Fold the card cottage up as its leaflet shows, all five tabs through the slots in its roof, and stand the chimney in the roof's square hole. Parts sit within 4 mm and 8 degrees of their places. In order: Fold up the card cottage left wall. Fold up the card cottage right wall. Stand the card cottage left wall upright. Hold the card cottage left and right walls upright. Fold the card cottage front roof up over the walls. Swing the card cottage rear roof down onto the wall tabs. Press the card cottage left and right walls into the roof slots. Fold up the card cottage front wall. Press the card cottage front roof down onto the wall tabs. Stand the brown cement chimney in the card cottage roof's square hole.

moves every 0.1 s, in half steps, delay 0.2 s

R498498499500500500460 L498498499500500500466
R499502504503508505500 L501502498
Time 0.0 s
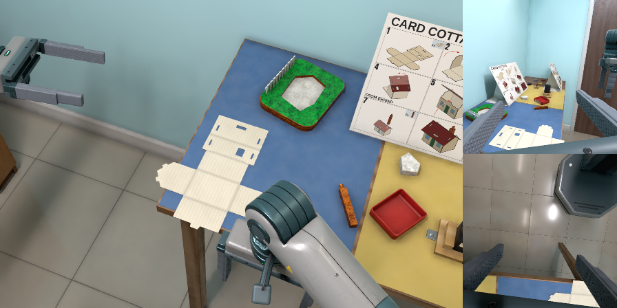C555 R519719331500600500408500539128e567676266 L439693426599507487489478403128e329753400

R504506509509520513500 L503506495501502502500
R506510516515530521500 L506512493503502505500
R509514519518536525500 L508514492505502505500
R509514521517538529500 L508518492505502505500
R508514525517538529500 L510518492505502505500
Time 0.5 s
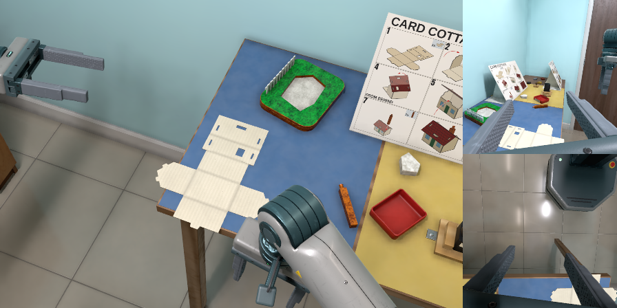C555 R520721333493600505413492548088e567677261 L440695425599508486488479403094e330753400

R508514525517538531500 L510520494502502507500
R507514527517538531500 L512522495502502507500
R507516527517538531500 L512522493504502507500
R507514527516538533500 L512522493504504507500
R507514529514538533500 L512524493504504507500
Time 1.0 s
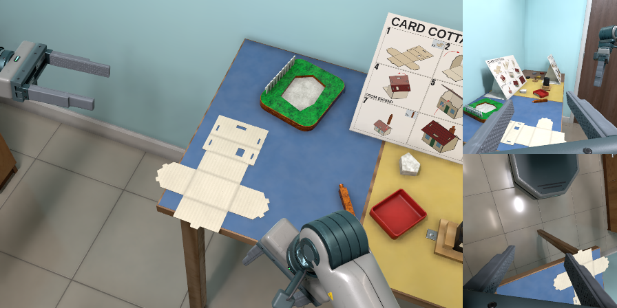C555 R522724338476595520432469567088e564680247 L443699424598513485488481403094e330753400

R506514531514538535500 L512526493504504509500
R506514533514536535500 L512528493506504510500
R504516532512536534500 L514528493506504510500
R504514532511536536500 L515530491506504510500
R504516532511536536500 L517530492506504510500
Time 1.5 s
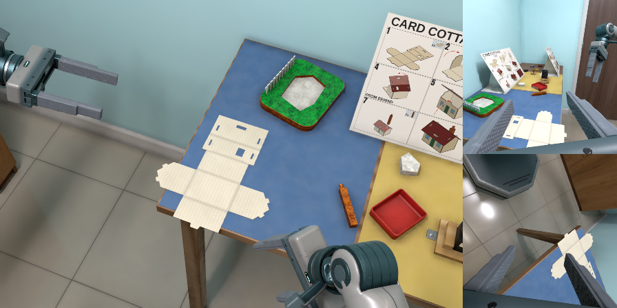C555 R523727344461585536460450577088e561681237 L446704423597519483486483402094e331752401

R503514534511536538500 L517532492506504510500
R501516535509536537500 L516534494506504510500
R499516537507534537500 L518536494506504510500
R497516536507534537500 L518538494506504510500
R496516538506534539500 L518538494508506510500
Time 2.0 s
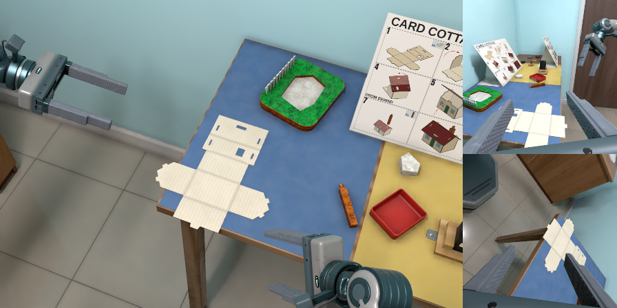C555 R524731351452571551494439579088e559681231 L450711422595526481484486402094e333751402

R494516538504534538500 L518540494507506512500
R492516539504534538500 L520540495507506512500
R491516541502534538500 L520542495507506512500
R489516541502534540500 L520542495507506512500
R487518540500534539500 L520542495507506512500
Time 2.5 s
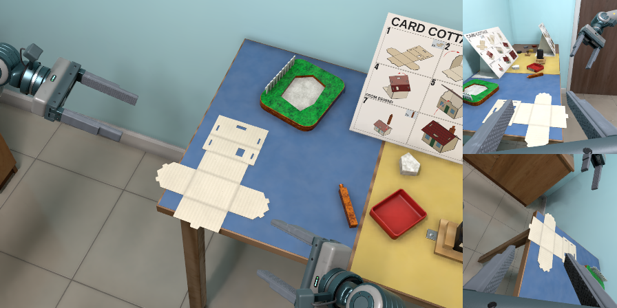C555 R523734359449556565528439574088e558681231 L454719421592534479482489402094e335751403

R487518542498534539500 L520544495507506512500e524500502
R485518542496534538500 L520546495507506512500
R483518543496532540500 L522546495507506512500
R481518542494534540500 L521546497507506512500
R481520542492534539500 L521546497507506512500
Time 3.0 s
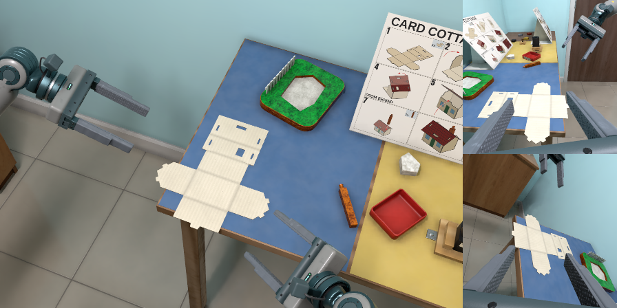C555 R521738367451543576559452565088e560683234 L459728420587542477478492403094e339750404

R478520544490534537500 L521546497509508513500
R479520540489532532500 L519542497507506512500
R478518536490528529500 L517536498506506510500
R482514530491524525500e514504543 L513532497506504508500e515498504
R482512530490522522500e514494549 L513530499506504508500e520500503
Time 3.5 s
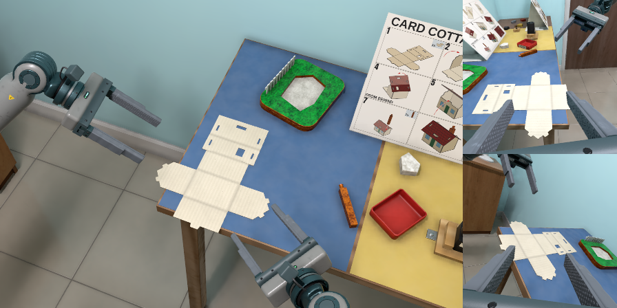C555 R517743376459536584582474551088e562687241 L463737420582551475474495404094e344749405

R478514536486526523500e518486565 L515536498506506510500
R476520543481532526500e521478584 L517540498508508510500
R475528547476538527500e522476599 L521544499508508510500
R476530545474538526500e517482602 L521546499508508510500
R474532545472538522500e512490611 L521546499507506512500
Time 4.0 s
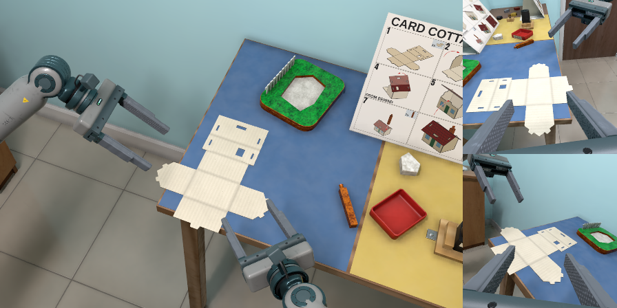C555 R514746383468537587593493537088e565686251 L467744420578557474471497405094e348749405

R474532545470538519500e510486620 L519544499507506512500
R472534544467538516500 L519544499508506510500
R475530541468534512500 L518540501508506510500
R479524534473528507500 L515532500506506508500
R484518523481520503500e492490585 L510520501505504505500
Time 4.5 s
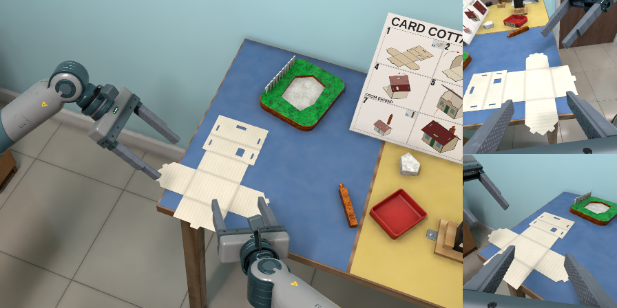C555 R509752393484551585599512511088e568683272 L472754420572564473466499406094e353748406

R489510512487512501500e495498550 L504512499
Re498502524
hold
R498498499
hold
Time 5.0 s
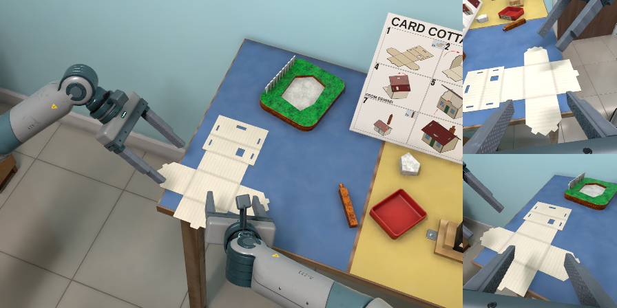C555 R507756396492560580599515498088e567681288 L473758420569567473464500407094e356748406

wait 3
R496496499 L497496497
hold
hold
R496496499 L496496499
hold
hold
R498498501500494500500 L496534499
R499500504500490500500 L496568501
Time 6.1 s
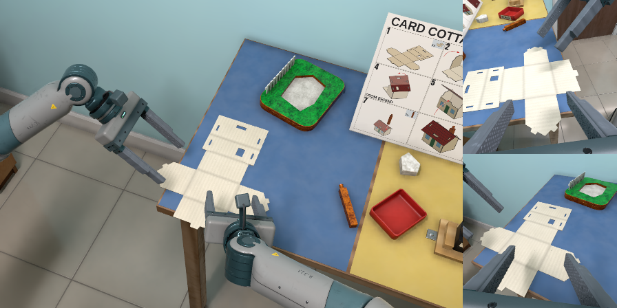C555 R507755397492560580599515498088e567681288 L473757420570567473464500407094e355748406

R499500504502490501500 L496582499
R499500502 L496568501
L498542499
hold
hold
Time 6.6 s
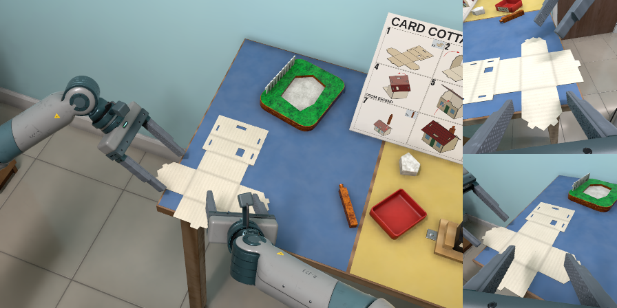C555 R507756397489559580599515503088e567680287 L473768420570567473464500407094e354752403

hold
hold
hold
R498500499 L499498498500500500478
hold
hold
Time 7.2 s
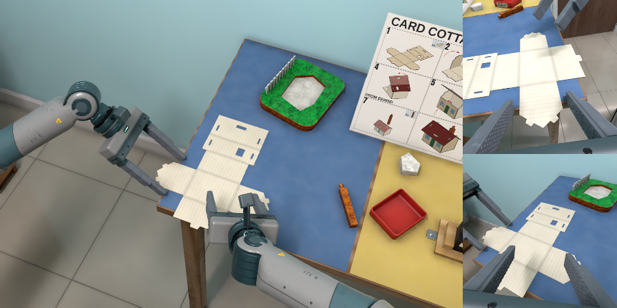C555 R507756397488559580599515503088e567680286 L473771420570567473464500407094e354753402

hold
L498498499
L498498499500498500497
L507496504500492500500
R501504498 L515494506500484500500
R510528501499500502500 L524492510500478500500
R524556504500500506500 L532494511501474498500
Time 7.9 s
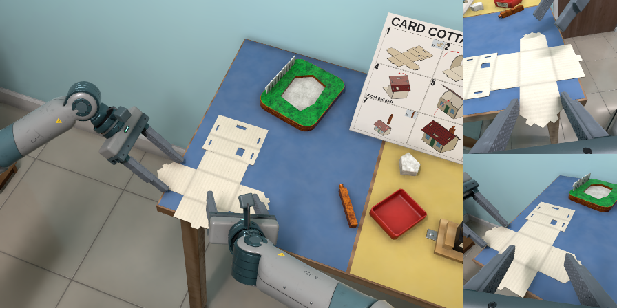C555 R507756397488559580599515503088e567681287 L473771420570567474465500406074e354753402

R527564507 L536496512501474498500
R519556505 L521498506502482499500
R506532502 L508484500517490492500
L501470496529496485500e482520483
L496458493541500480500e471524478
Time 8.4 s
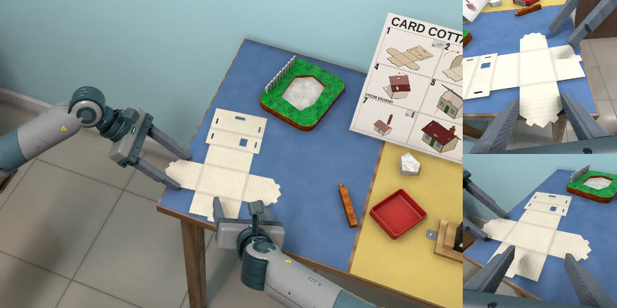C555 R511765398487559580598518503088e567686286 L479770422572567484479500402074e356754401

R498500499 L495452488545502477500
R501500504501500502500 L496452484547502477500
R503500513 L494454482547504479500
R505500522 L496466484535502484500
R505498530 L496480491519502491500
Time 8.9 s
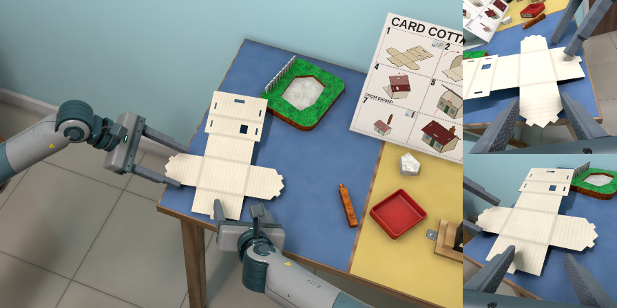C555 R511767398486559580598518504088e567688286 L478763421580560501481526405074e351758397

R501500527498500493500 L498502499496500501500
R500502523496500484500 L501520511475498510500
R496504514496500476500 L503534513461498517500
R495504511495500470500 L503542511453500521500
R490502508495500465500 L502542509451500520500
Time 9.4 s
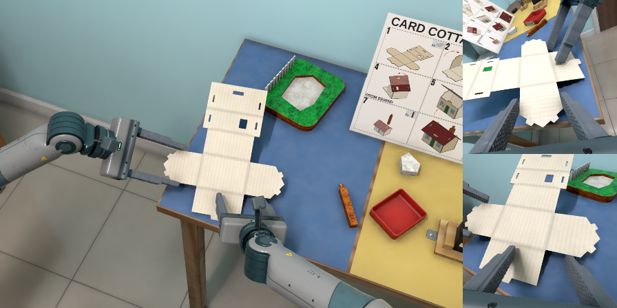C555 R512768403487559580599517503088e566687291 L478760420583556507483537408074e348760395

R485498509493500463500 L500536506453500521500
R470494513492500467500e479492581 L501518502468500529500
R457492516493500471500e476502583 L504498501484500537500
R457496514494498476500e473504580 L509476498500500546500
R466498510495498478500e475498570 L514466495506500547500
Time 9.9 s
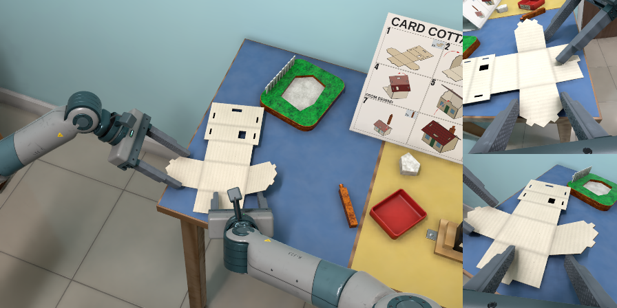C555 R510768405501563577600495503088e564684303 L479768422574566488481504402074e356755400

L511468497507500535500
R491500502
R496500501499500496500
hold
hold
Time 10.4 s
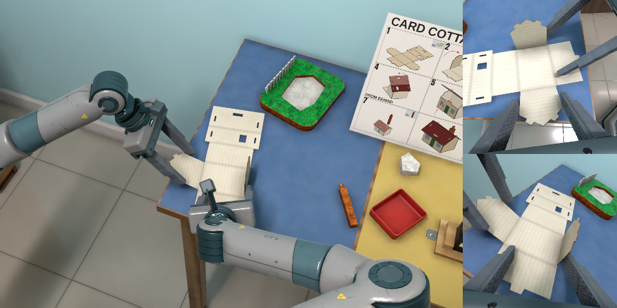C555 R505768407509565575598483504088e560684314 L481764422554583489481500402075e369742409

hold
L483516502500500500510
L468534504500500500505
L465536505
hold
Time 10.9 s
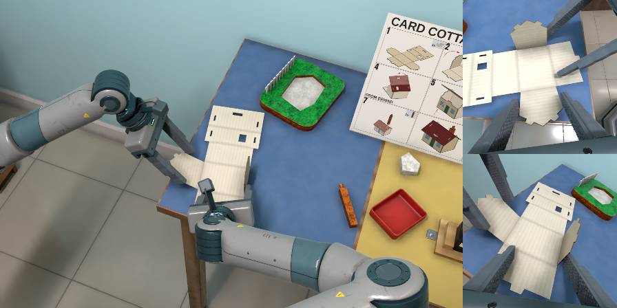C555 R504768408509565575598482504088e560684314 L481764422554584489481500402085e369742409

hold
hold
hold
hold
hold
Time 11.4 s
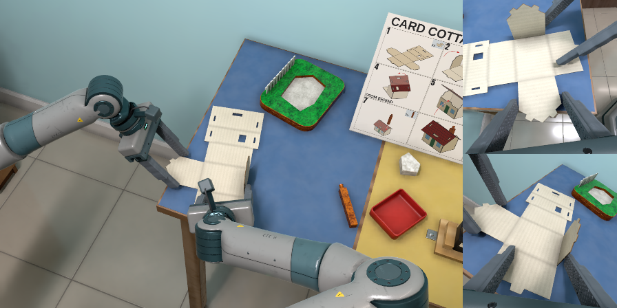C555 R504768408509565575598482504088e560684314 L477769423553584489481500402079e365744408

L498502499500498500500
L496504501500494500500
hold
hold
L498500499
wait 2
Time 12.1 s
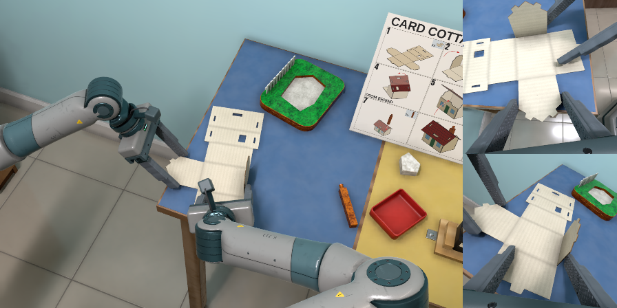C555 R504768408509565575598482504088e560684314 L477770423554584491483500401079e365745408

hold
L498498499501500504497
L498498499503500511500
L498498499
L498498499502500507497
hold
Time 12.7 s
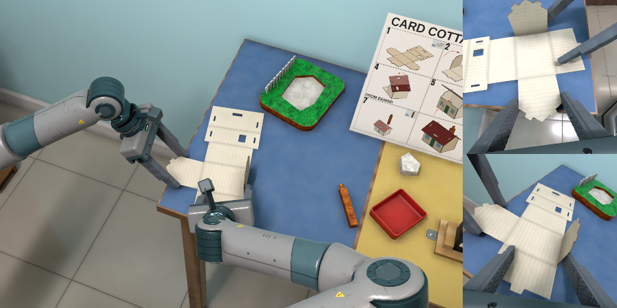C555 R504768408509565575598482504088e560684314 L477770423551586491483500401076e366744408

L498494499499500502497
L509470498501500511500
L524444496503500519500
L543430493505500528500
L557434488506500533508e626410508
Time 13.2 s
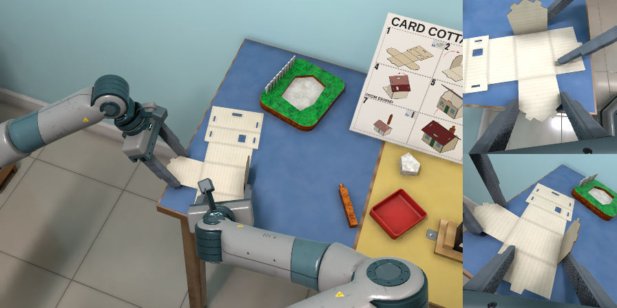C555 R504768408509565575598482503088e560684314 L477768423547588492483500401075e368742409

L565452488507500535500
L563468488507500535500
L548482490507500529500
R497500497500500500500 L531490492505500522500
R496498499501502504500
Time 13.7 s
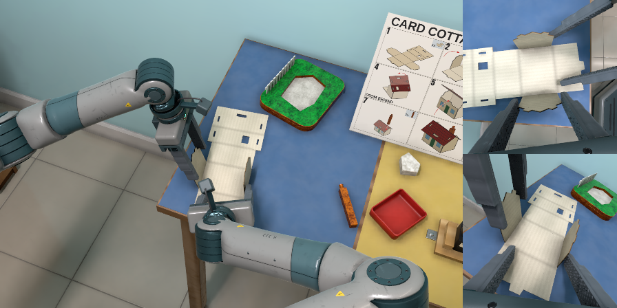C555 R505768408509565576598482503088e560684314 L489759421526597495483499401075e390726411

R496494501503506511500
R498494501
R498496501502504507500
L498498499500500500508
hold
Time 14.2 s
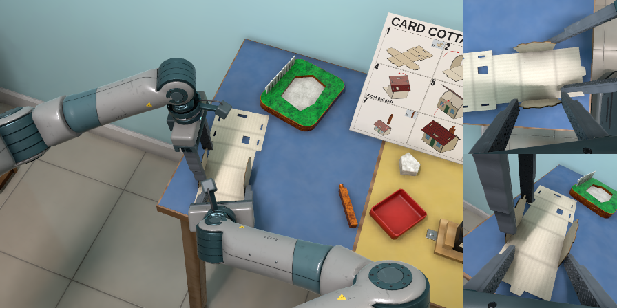C555 R504767408508564576599487501088e560685313 L492758420519598497483500401075e399719409

hold
hold
hold
R480496505502508507540
R463498513503518511500
R465502524505528514500
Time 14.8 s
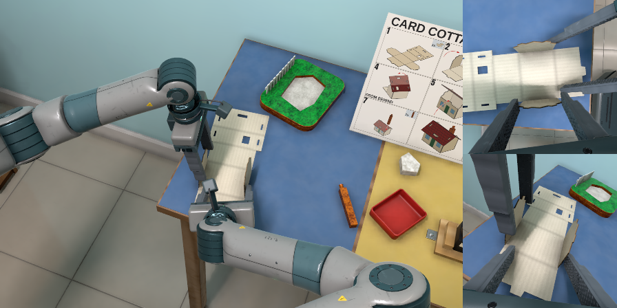C555 R505767408508564576599488500090e560685313 L492758421518598497483500401074e400719409

R481506534505532514500
R500506548505528514500
R510506556505522512500 L499498498
R513506559
R511506554501506504500
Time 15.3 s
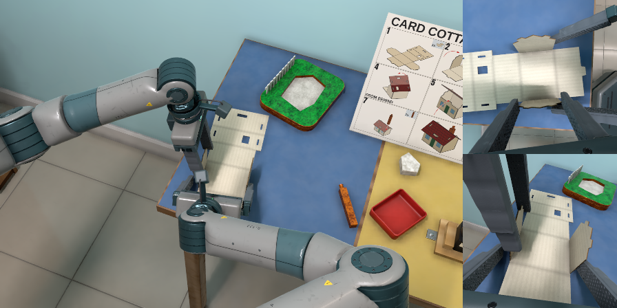C555 R501768414516563576598497482128e556690322 L492758421518598497483500401074e400719409

R506504539
hold
hold
hold
hold
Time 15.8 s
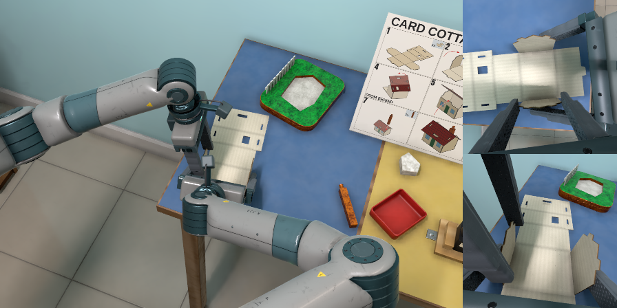C555 R503770423517563576598500478128e554692326 L492758421519598497483500401074e400719409

L498498499500500500512
hold
hold
hold
L499492498501500496500
L502462499500500485500
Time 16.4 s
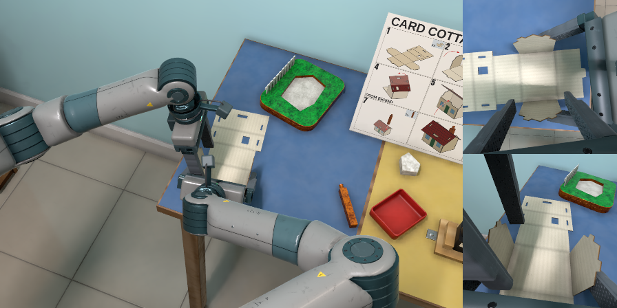C555 R503770423517563576598500478128e554692326 L492758421518598496483500401086e400719409

L503430503497498472500
L494424521496496462500
L478438544495490455500
R502498499 L465468569494486453500e400558517
R507498498 L459492584494482453500
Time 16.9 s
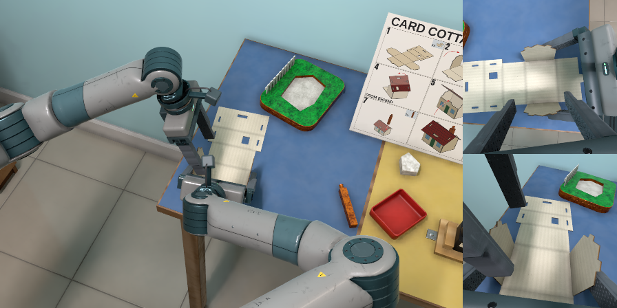C555 R503770423517563576598500478128e554692326 L492749422532595496485501401086e395720411

R509500496 L459508593496480453500
R507502498 L463516596498478454500
R503502497 L471526596501476455500
L481536594503476455500
L495548590505474456500
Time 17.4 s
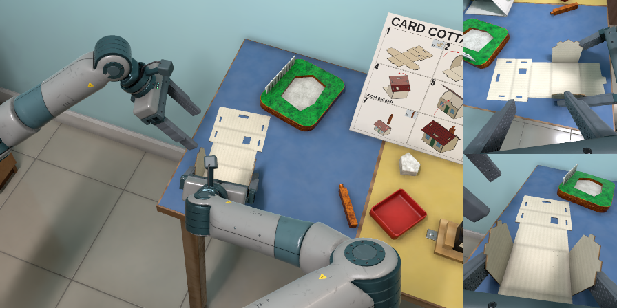C555 R504770423517563576598500478128e554692325 L485749439560580499497500400086e375732413

L504556588505472456500
R498498499 L510562587507470458500e482580444
L512564588507468458500
L515564587509468459500
L512562582508470461500
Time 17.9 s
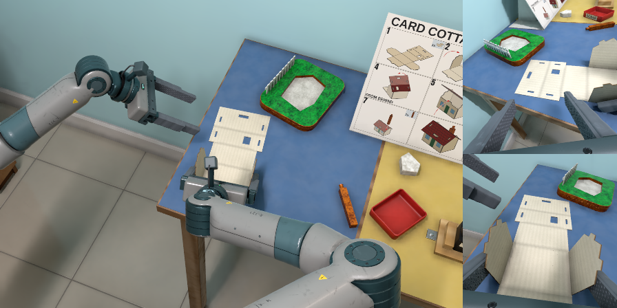C555 R504770422517563576598500478128e554692325 L485759457580559513516501401086e364747406

L507544560506478470500
hold
hold
L499502502
hold
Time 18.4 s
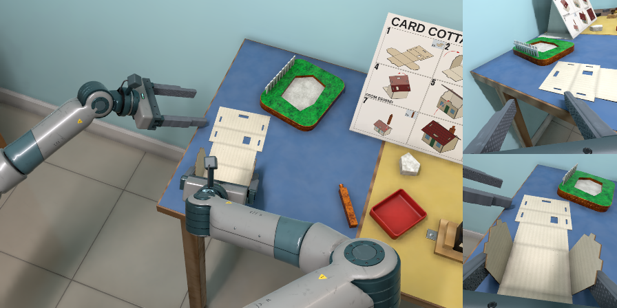C555 R504770423517563576598500478128e554692325 L487768470587541528531500405086e365757397

hold
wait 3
L501496496
hold
hold
hold
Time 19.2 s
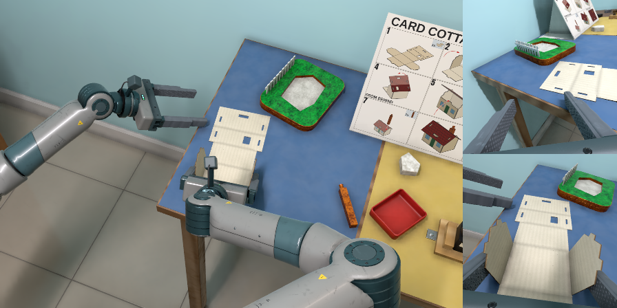C555 R504770423517563576598500478128e554692325 L487769470587541529531500405086e365758396

hold
R498498499500500500490 L515498500500504500460
R499498498500500500490 L529498499500510500460
R499498498500500500490 L529498499500510500460
R499494498500500500490 L517498498500508500460
R498470499 L504496499500502500465
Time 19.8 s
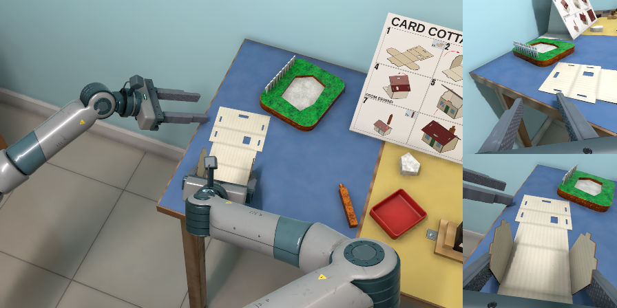C555 R504770423517563576598500478118e554692325 L489769470587541527530500404046e367757397

R498442499 L502496499
R498422499 L516498494500500500500
R499422498500500500496 L531498492
R499450498 L542498488
R498486499 L540498488
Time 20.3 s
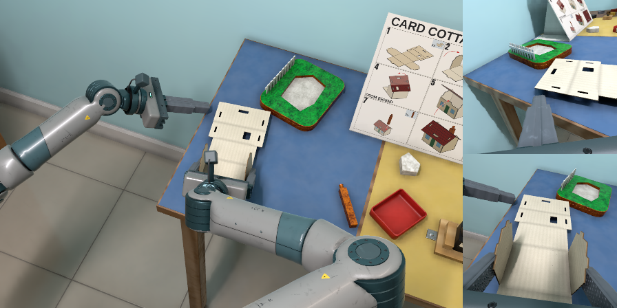C555 R504764423517563576598500478111e555688324 L492769470588541524527500404000e369755398

R498526499e493514511 L528498487502506501500
R498556499 L513492483502512501500
R496566499 L501462473500522500500
R496562499 L492430459500530500500
R496540499 L490402437500538500500
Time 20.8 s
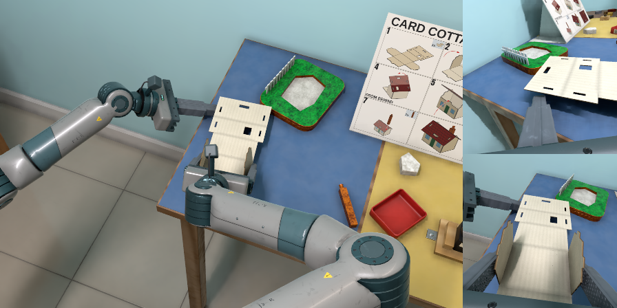C555 R504762423517563576598500478111e555686324 L499769468589541522524500403000e374753399

R499522498 L485394415500542500500
L480404395499546504500e486470529
L477420384500550506500
L477442382501552511500
L478460387501552513500
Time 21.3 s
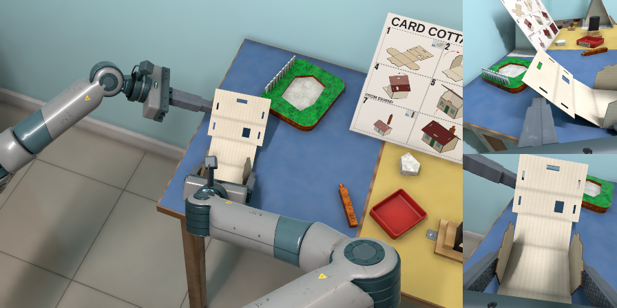C555 R504770423517563576598500478111e554692325 L497753456591542501501500400000e371747405

L486464395501554513500
L502464405501550511500
L546474425502538507500
L582498449
R498498499 L582530486501508502500
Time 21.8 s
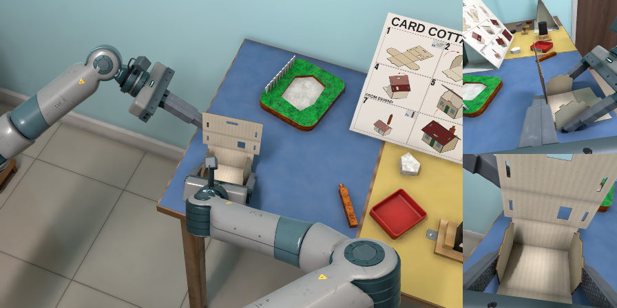C555 R504770422517563576598500478111e554692325 L495744435583548472467500405000e372740409

L557554519499500502500
L526548527
L509530521500496500500
L500512508
hold
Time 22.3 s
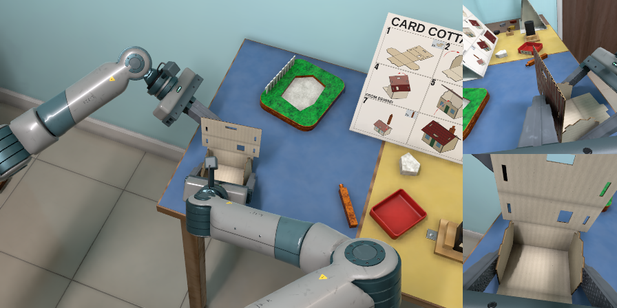C555 R504770422517563576598500478111e554692325 L507749432579550464459500409000e385734408

hold
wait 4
L496498501
hold
hold
hold
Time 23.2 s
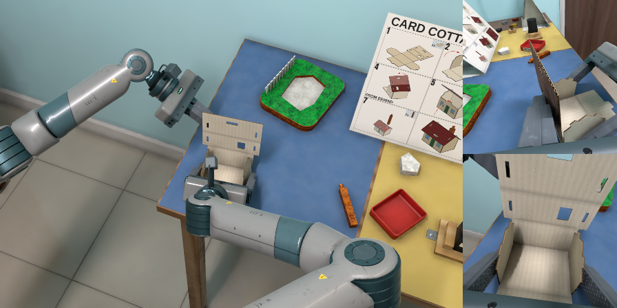C555 R504770422517563576598500478111e554692325 L507750433579550465460500408000e386735408

hold
R504494524511500497510 L496496491500498500500
R510490550522500495500 L496496484
R514488572531500494500 L493500478
R515488576533500492500 L494500476501498498500
